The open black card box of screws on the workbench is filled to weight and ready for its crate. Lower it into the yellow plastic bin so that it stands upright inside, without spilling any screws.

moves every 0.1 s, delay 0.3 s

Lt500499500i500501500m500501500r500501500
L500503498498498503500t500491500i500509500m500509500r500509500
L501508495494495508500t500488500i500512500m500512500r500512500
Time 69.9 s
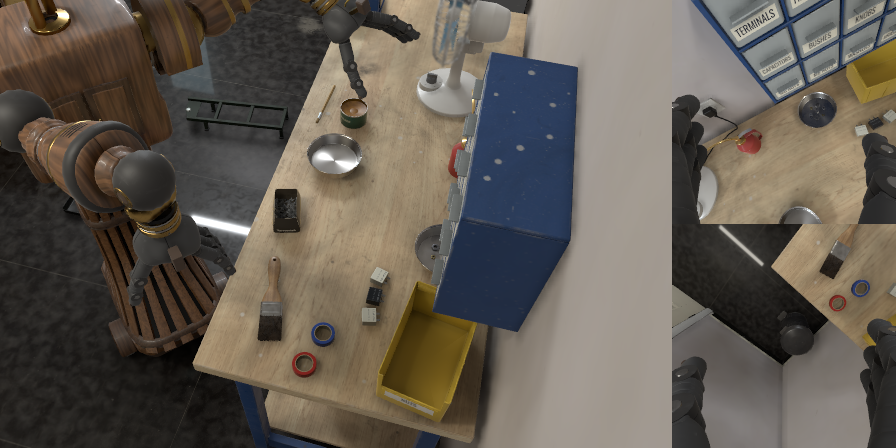C554 R441702375500600500586500550126t500425645i523574647m500574647r477574647e377669426 L525688488570565470438534429126t500576645i523426647m500426647r477426647e488686582

L503516489490492515500t500489500i500511500m500511500r500511500
R499499500 L505524482486488522500t500491500i500511500m500511500r500511500
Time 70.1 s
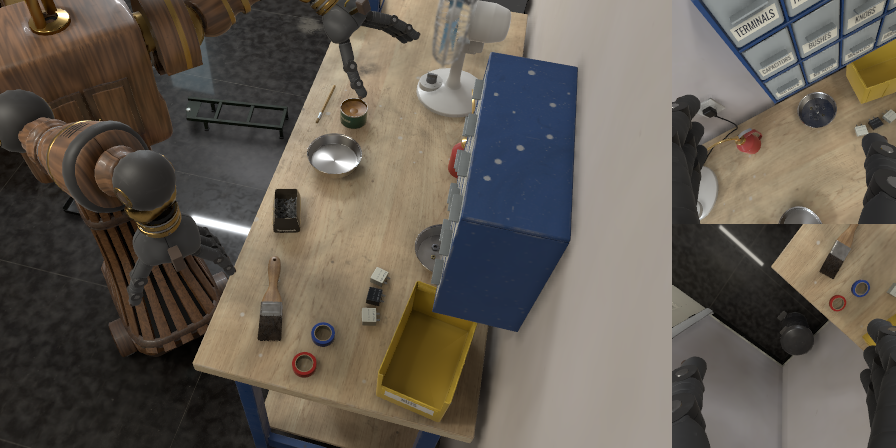C554 R441702375500600500586500550126t500425645i523574647m500574647r477574647e377669426 L525688487570565470438534429126t500575645i523427647m500427647r477427647e488686582

L506530478484484527500t500493500i500511500m500511500r500511500
L506532476484483529500t500494500i500511500m500511500r500511500
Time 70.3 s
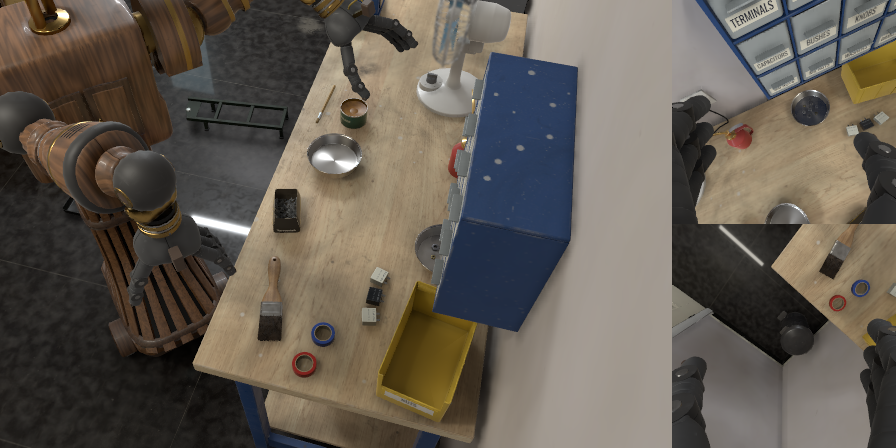C554 R441702375500600500586500550126t500425645i523574647m500574647r477574647e377670425 L526690486566569470439525424113t500567645i523436647m500436647r477436647e486684583

R500500500 L507532474484482530500t500494500i500511500m500511500r500511500
L507532473484481531500t500493500i500511500m500511500r500511500
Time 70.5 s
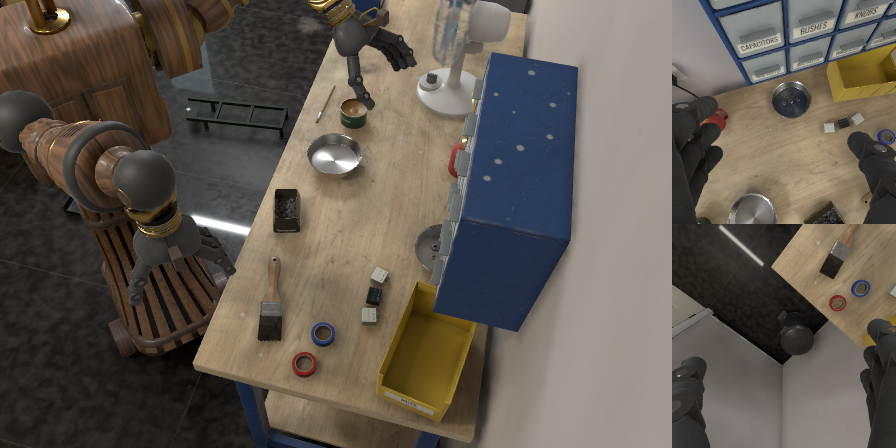C554 R441702375500600500586500550126t500425645i523574647m500574647r477574647e377669425 L527697482556577468445505416103t500562646i523441647m500441647r477441647e485677582

L506532473483481530500t500492499i500511500m500511500r500511500
L506531473484481530500t500491499i500504500m500504500r500504500
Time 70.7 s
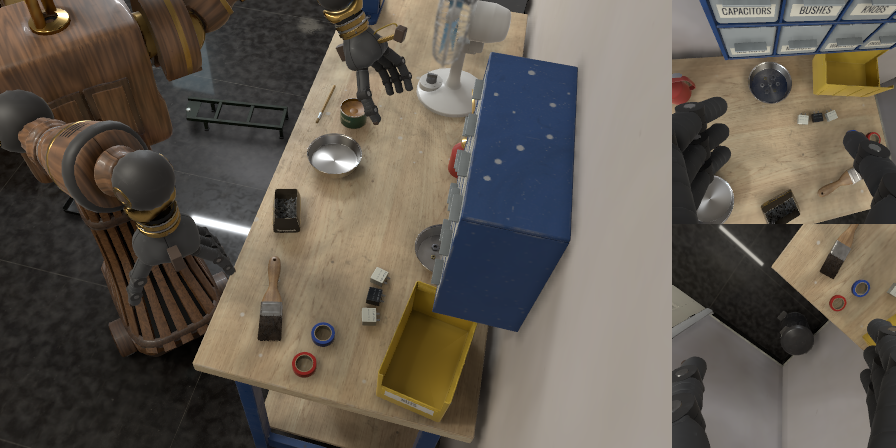C554 R441702375500600500586500550126t500425645i523574647m500574647r477574647e377669425 L528704476542584465458484411093t500559646i523448647m500448647r477448647e484671580

L505531474484481530500t500490500i500505500m500505500r500505500
L505530475484481530500t500490500i500504500m500504500r500504500
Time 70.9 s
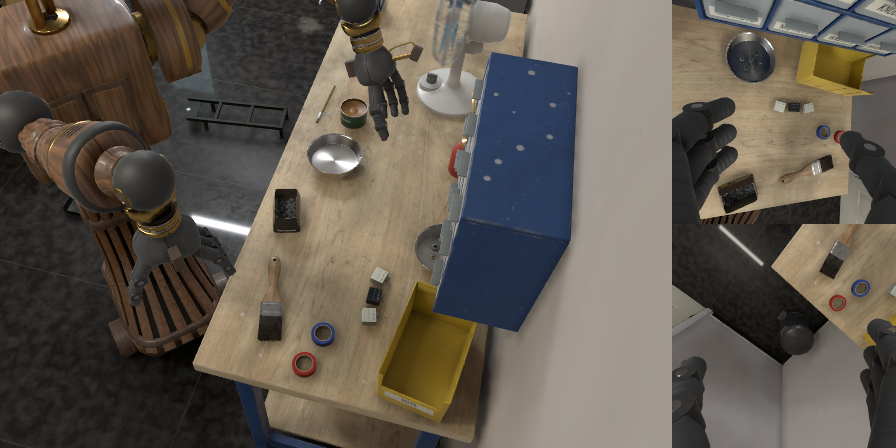C554 R441702375500600500586500550126t500425645i523574647m500574647r477574647e377669425 L529711470528587460478465409083t500556646i523455647m500455647r477455647e484666575

L503531475484481530500t500490500
L503530476485480529500i500505499m500505499r500505499
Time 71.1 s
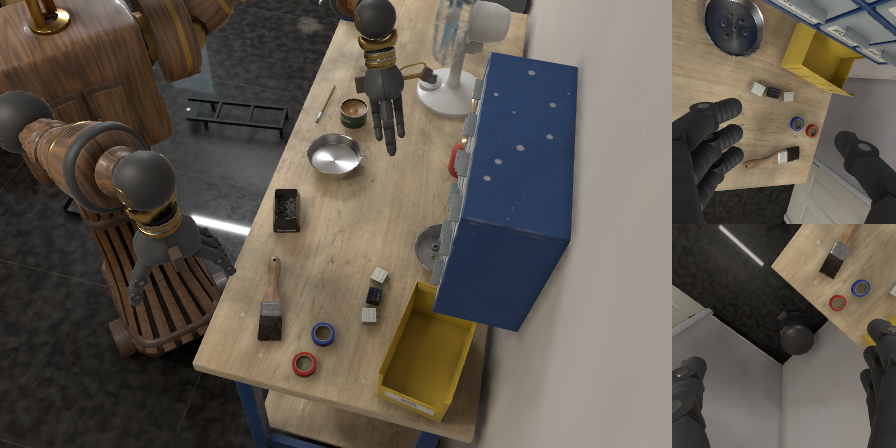C554 R442702375500600500586500550126t500425645i523574647m500574647r477574647e377669425 L530718464514587453501452412075t500551645i523458647m500458647r477458647e486666571

L502529478485480529500t500498500i500501500m500501500r500501500
L501529479484479529500t500494499i500503499m500503499r500503499
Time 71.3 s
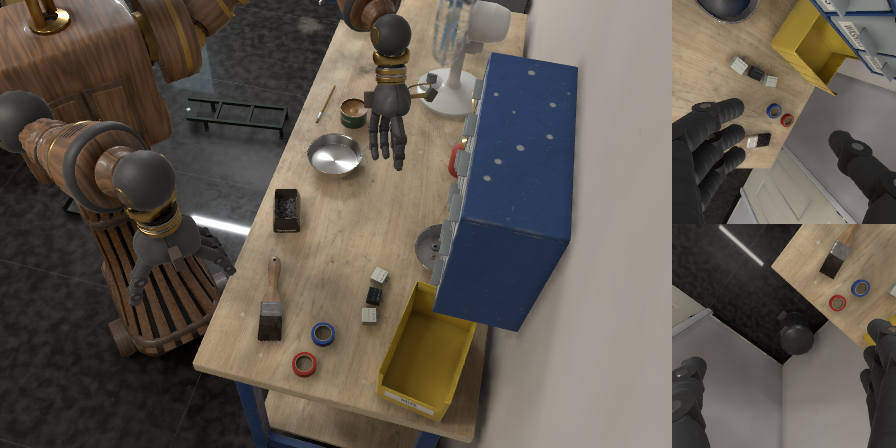C554 R441702375500600500586500550126t500425645i523574647m500574647r477574647e377669425 L531725458502582443525445421067t500546645i523461647m500461647r477461647e489668567

L499527482485479527500t500499500i500499500m500499500r500499500
L498525485486479526500t500499500
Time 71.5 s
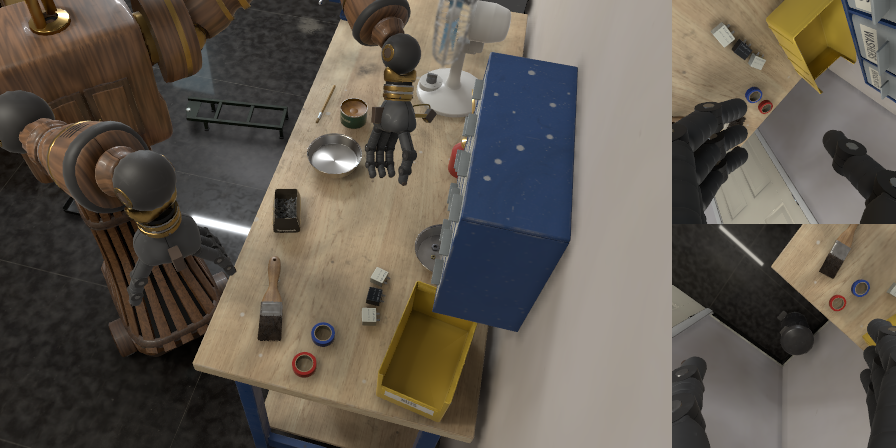C554 R442702375500600500586500550126t500425645i523574647m500574647r477574647e377669425 L531732452494575434549445432061t500541645i523463646m500463646r477463646e491671564

L496522487486480524500
L495519490488480522500
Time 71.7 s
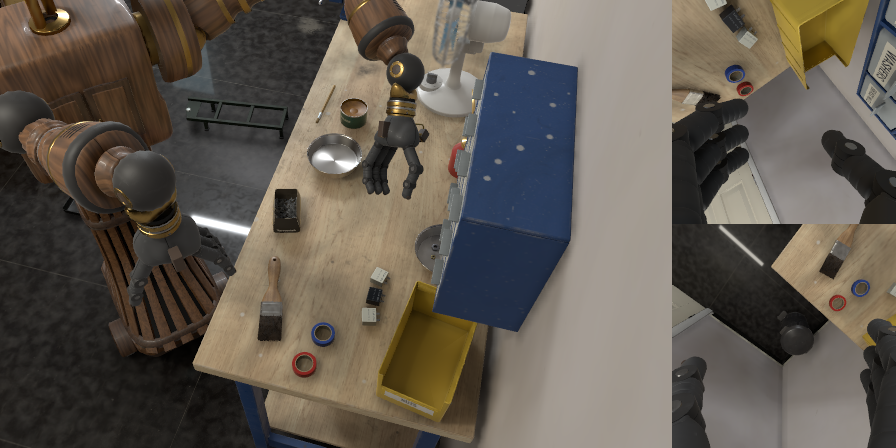C554 R442702375500600500586500550126t500425645i523574647m500574647r477574647e377669425 L532738448490565425570451449059t500540645i523463646m500463646r477463646e494675562

L495517492489480520500
L493516495489478521500
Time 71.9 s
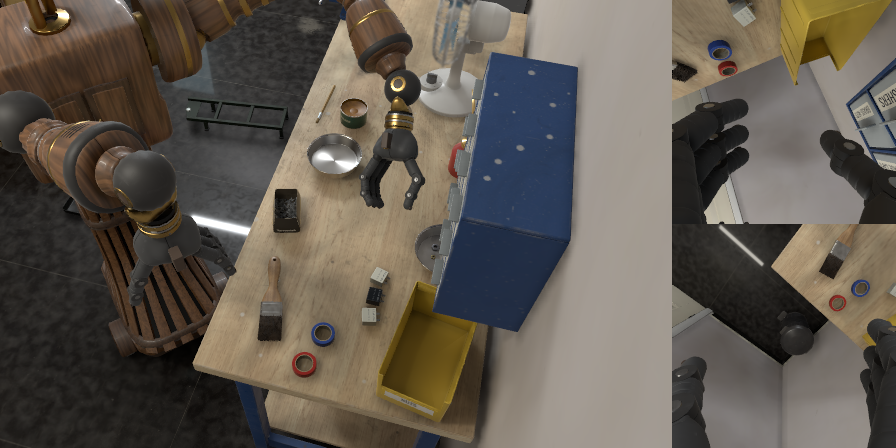C554 R442702375500600500586500550126t500425645i523574647m500574647r477574647e377669425 L531743444491555417586462466059t500540645i523463646m500463646r477463646e495679562

L491517497489475523500
Re500499501 L491513499491477521500
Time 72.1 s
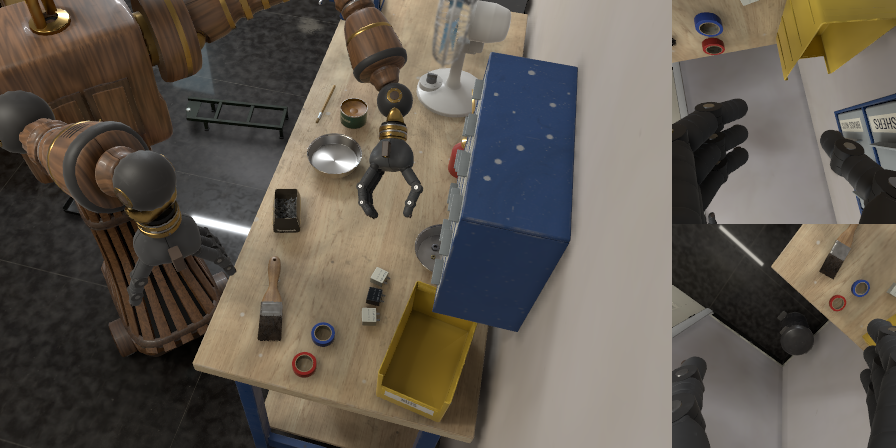C554 R442702375500600500586500550126t500425645i523574647m500574647r477574647e377669425 L530747442496546412595474482059t500540645i523463646m500463646r477463646e496685563

L492509500494481517500
L493507500495483514500e494536513
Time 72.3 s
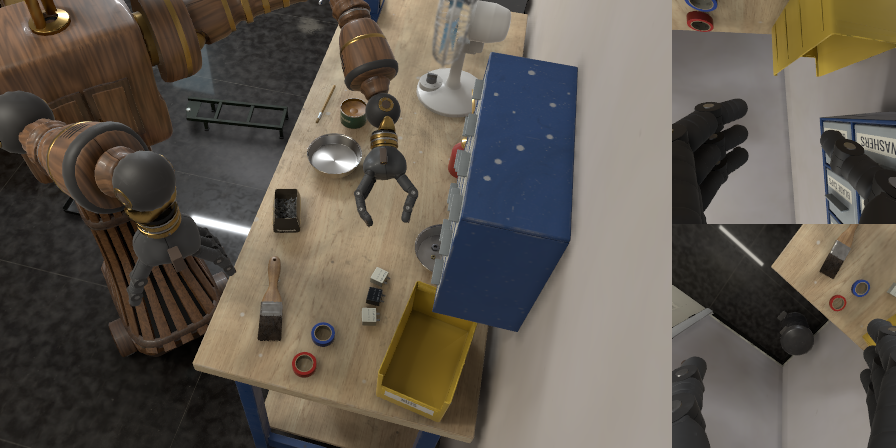C554 R441702375500600500586500550126t500425645i523574647m500574647r477574647e377669425 L529751441505539408599490501060t500540645i523462646m500462646r477462646e497691566

L495506500496484513500e492552512
L496506498497486513500
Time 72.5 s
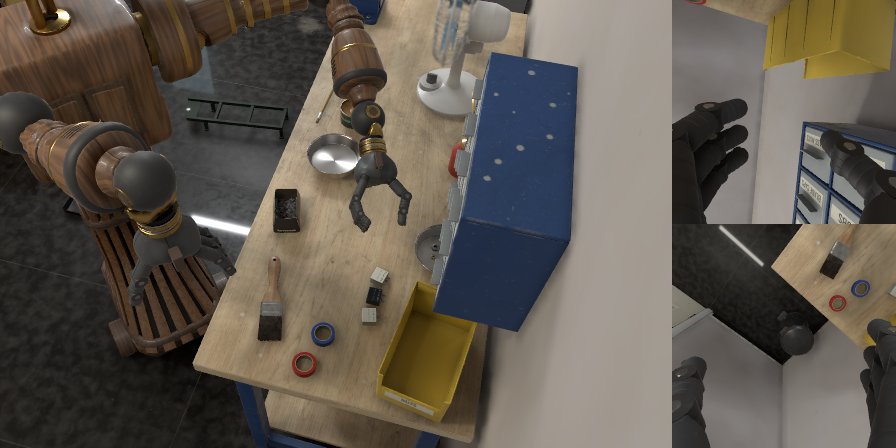C554 R442702375500600500586500550126t500425645i523574647m500574647r477574647e377670425 L528753441515535407598506518060t500540645i523462646m500462646r477462646e496701571

L494507497498487514500
L495507497498487514500
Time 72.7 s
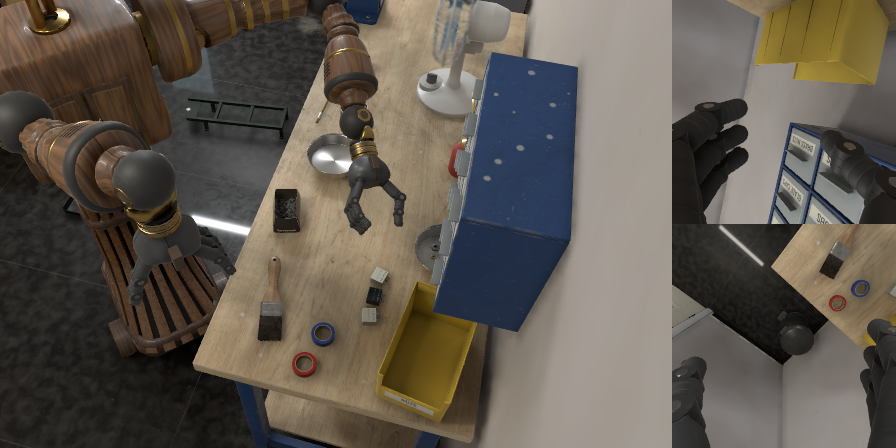C554 R441702375500600500586500550126t500425645i523574647m500574647r477574647e377669425 L526755441523533409594517530060t500540645i523462646m500462646r477462646e495708573

L496506496498487514500
L497506492499485517500
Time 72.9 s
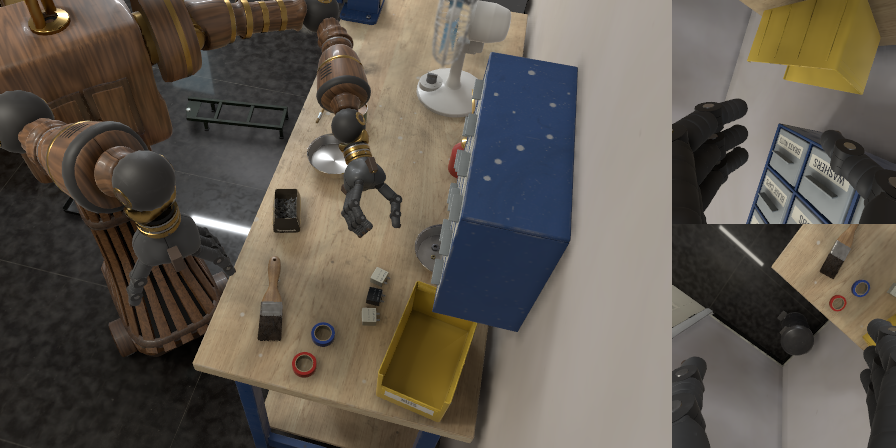C554 R441702375500600500586500550126t500425645i523574647m500574647r477574647e377669425 L526756440529534411588527539060t500540645i523462646m500462646r477462646e492720576

L498507489499482520500
L498508487499481522500
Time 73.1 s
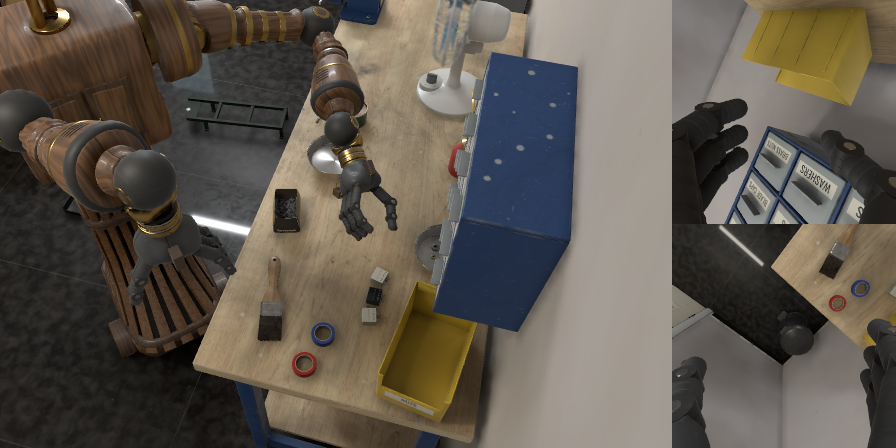C554 R442702375500600500586500550126t500425645i523574647m500574647r477574647e377669425 L525758440534537413580536547060t500540645i523462646m500462646r477462646e490731575

L499509484500480525500
L500509481501479527500
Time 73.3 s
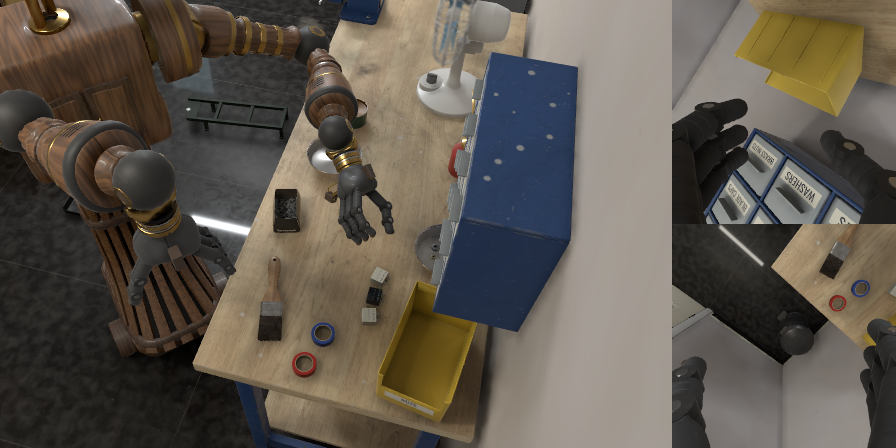C554 R441702375500600500586500550126t500425645i523574647m500574647r477574647e377669425 L524759438539541417568547555060t500540645i523462646m500462646r477462646e487743571

L501509478501478528500
L502509475501477530500
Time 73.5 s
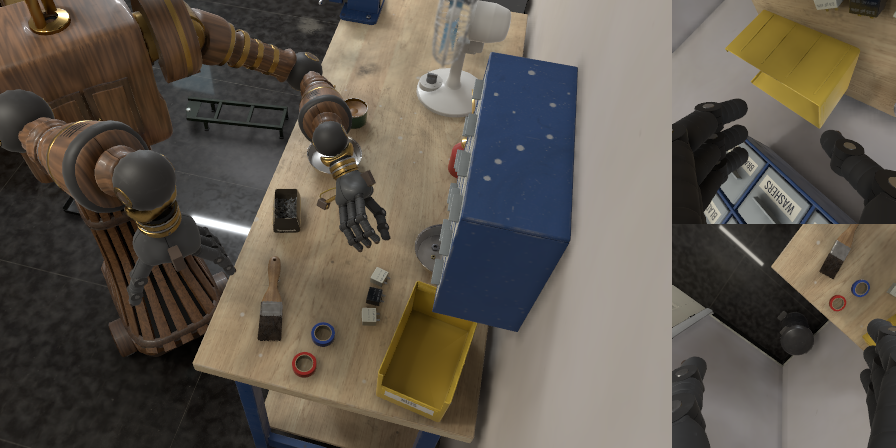C554 R441702375500600500586500550126t500425645i523574647m500574647r477574647e377669425 L524762435543547423550558564060t500540645i523462646m500462646r477462646e482757562

L503508473502477531500
L505507471502477531500
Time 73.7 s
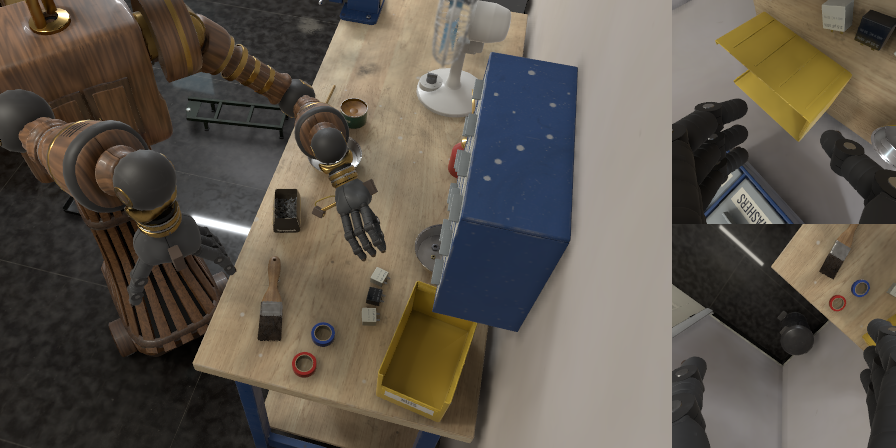C554 R442702375500600500586500550126t500425645i523574647m500574647r477574647e377669425 L524764430543557430526566570060t500540645i523462646m500462646r477462646e478767548

L506507470502477531500
L507506470502477531500
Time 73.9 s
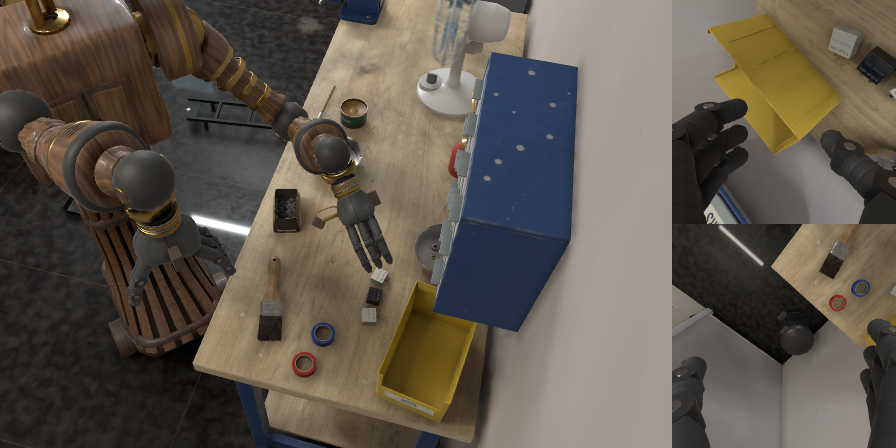C554 R441702375500600500586500550126t500425645i523574647m500574647r477574647e377669425 L525766425540567438497569573060t500540645i523462646m500462646r477462646e474772532

L509504470502478529500
L510502471502479528500
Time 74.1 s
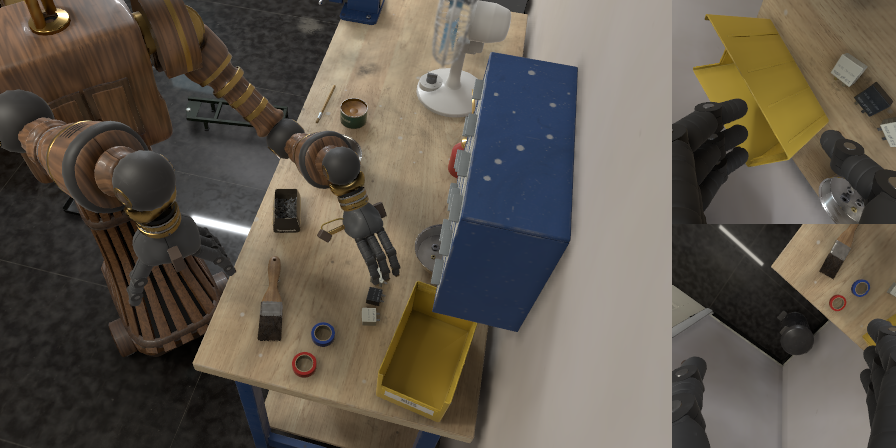C554 R441702375500600500586500550126t500425645i523574647m500574647r477574647e377669425 L526768418533577445469564571060t500540645i523462646m500462646r477462646e472771516

L511501474502481525500
L511501478502483522500
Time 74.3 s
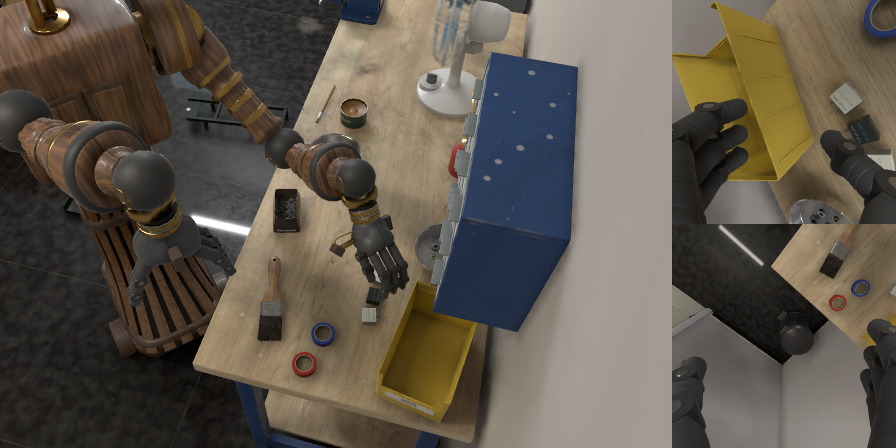C554 R441702375500600500586500550126t500425645i523574647m500574647r477574647e377669425 L528769411523584451443552564060t500540645i523462646m500462646r477462646e472766503

L509501481501485519500
L507500485500488515500
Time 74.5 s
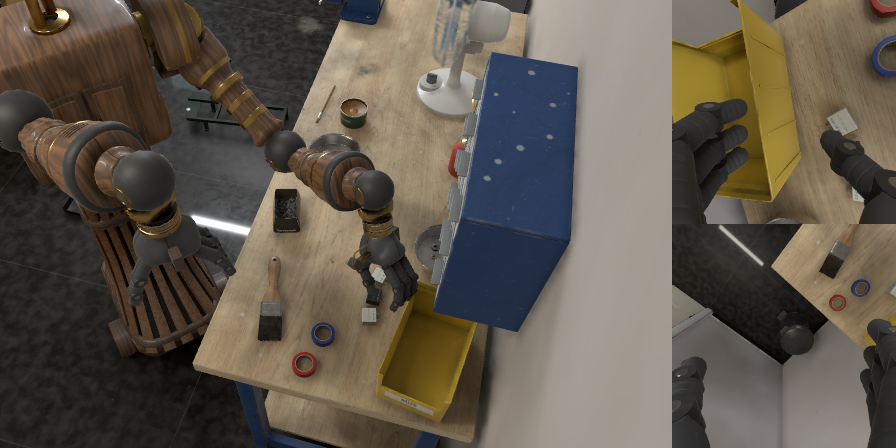C554 R441702375500600500586500550126t500425645i523574647m500574647r477574647e377669426 L530770405512589456425537554060t500540645i523462646m500462646r477462646e474758493

L505500490500492510500
L503500495500496505500
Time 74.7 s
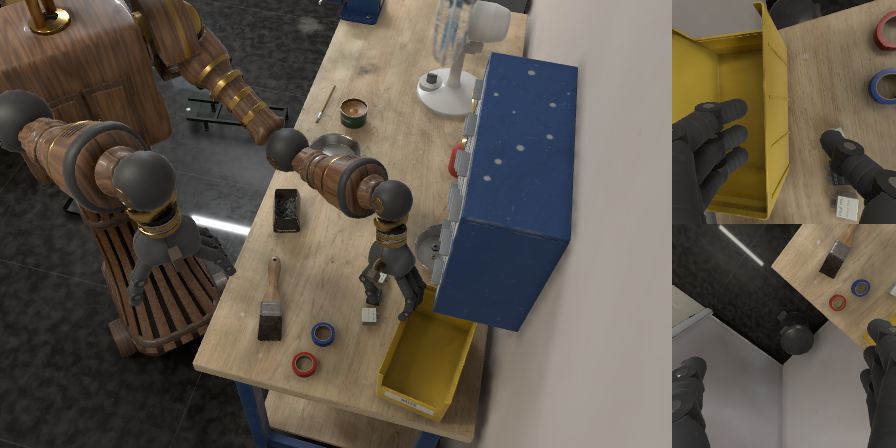C554 R442702375500600500586500550126t500425645i523574647m500574647r477574647e377669426 L532770400502591458414523545060t500540645i523462646m500462646r477462646e476748486

hold
hold
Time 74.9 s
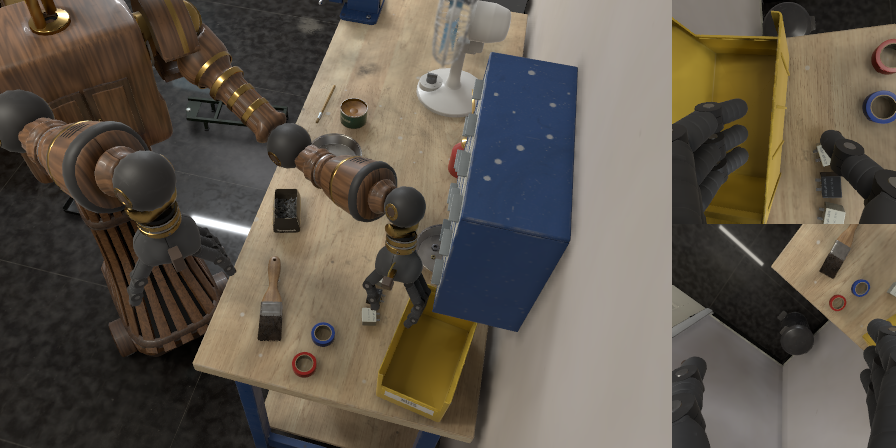C554 R442702375500600500586500550126t500425645i523574647m500574647r477574647e377669425 L533770397496591458408513538060t500540645i523462646m500462646r477462646e477741482

L499507501500500499500
L500516502
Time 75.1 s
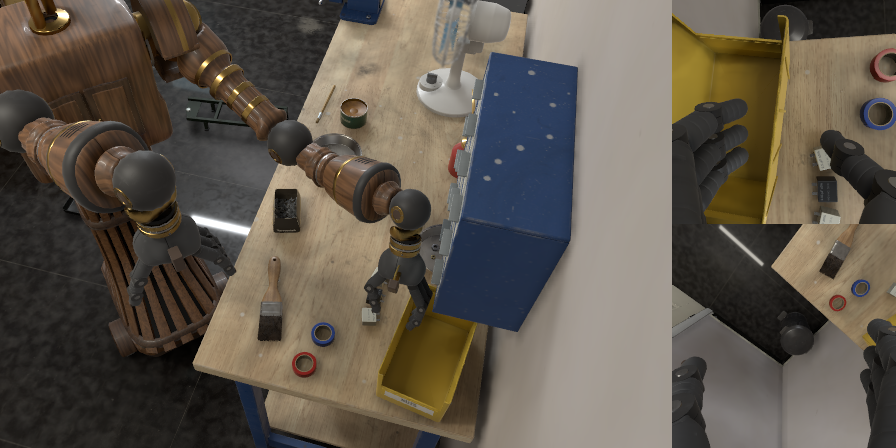C554 R441702375500600500586500550126t500425645i523574647m500574647r477574647e377669425 L533770396494591458407511535060t500540645i523462646m500462646r477462646e478737480

L500523502
L500526502
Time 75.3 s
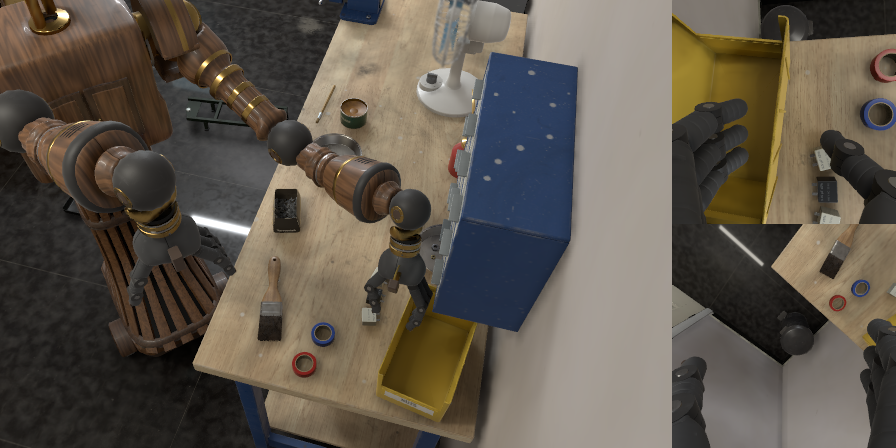C554 R441702375500600500586500550126t500425645i523574647m500574647r477574647e377669425 L533771396495591458407511535060t500540645i523462646m500462646r477462646e478737480

L499527501
L498526501500500499500
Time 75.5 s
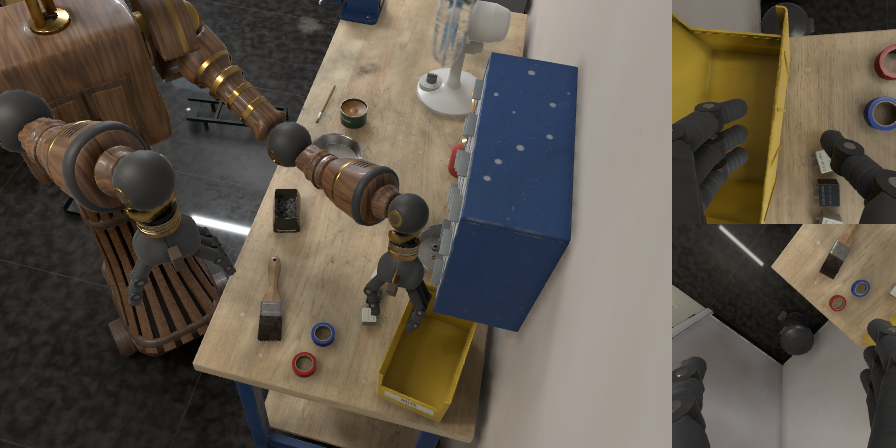C554 R441702375500600500586500550126t500425645i523574647m500574647r477574647e377669425 L533775397495591458407511535060t500540645i523462646m500462646r477462646e477739481

L495524504
L491519505
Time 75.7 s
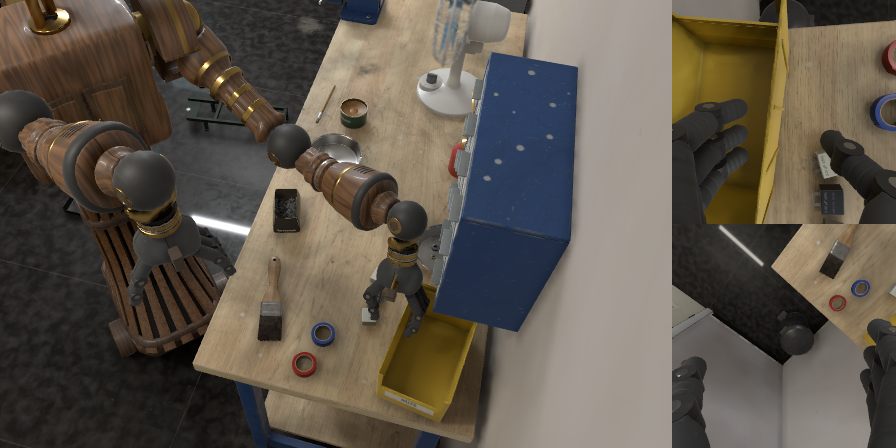C554 R442702375500600500586500550126t500425645i523574647m500574647r477574647e377669425 L533781397495591458407511535060t500540645i523462646m500462646r477462646e477741482

L487510507
L483503508
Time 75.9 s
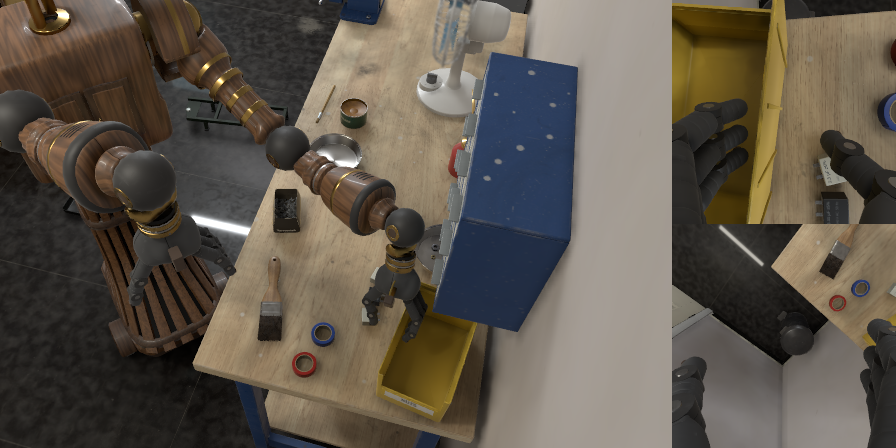C554 R442702375500600500586500550126t500425645i523574647m500574647r477574647e377669425 L533787397496591458407512536060t500540645i523462646m500462646r477462646e476743482

L482500508
L482499508
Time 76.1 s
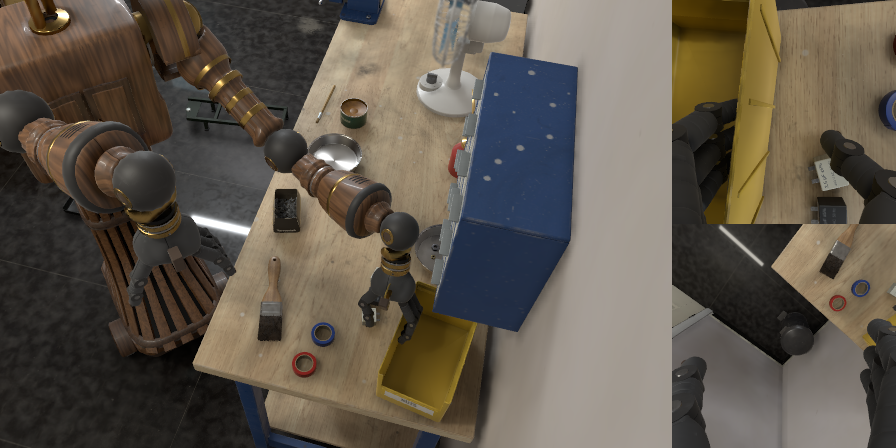C554 R441702375500600500586500550126t500425645i523574647m500574647r477574647e377669425 L531791398496591458407512535060t500540645i523462646m500462646r477462646e475747484

L484499507
L487499506
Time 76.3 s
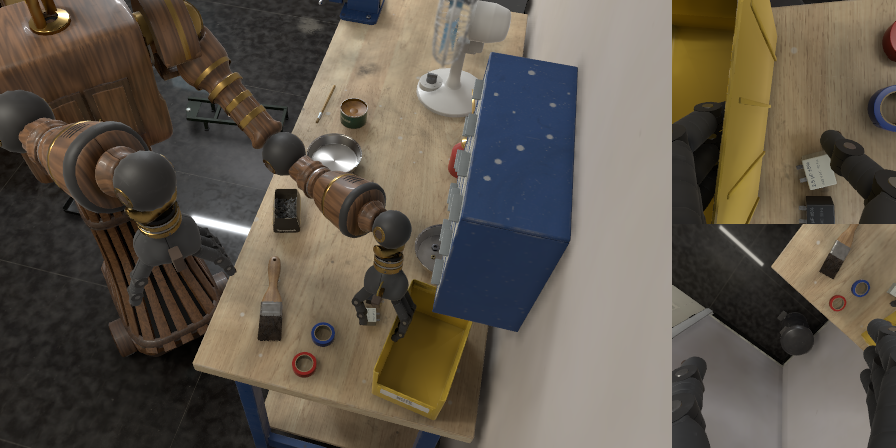C554 R442702375500600500586500550126t500425645i523574647m500574647r477574647e377669425 L527791400496591458407512535060t500540645i523462646m500462646r477462646e473752487

L492496503
L498493501
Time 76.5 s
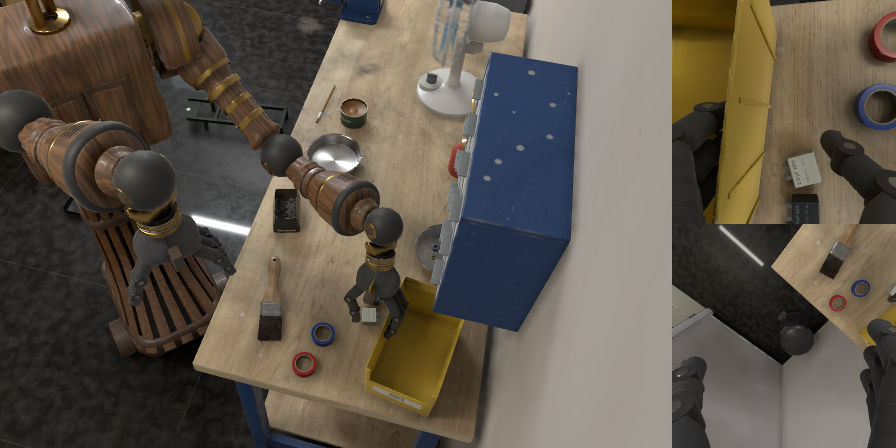C554 R441702375500600500586500550126t500425645i523574647m500574647r477574647e377669425 L523791402496591458407512535060t500540645i523462646m500462646r477462646e472757489

L500494500
hold
